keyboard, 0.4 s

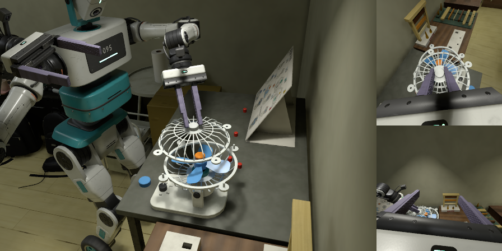R -270 272 708, 94 15 -29, -31 14 -94, 128. L -16 513 808, 15 79 -59, -97 0 -25, 31. Base. Camera 773, -3 54 84, 100 6 0

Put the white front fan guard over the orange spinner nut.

L> d13 f8 s49 x31
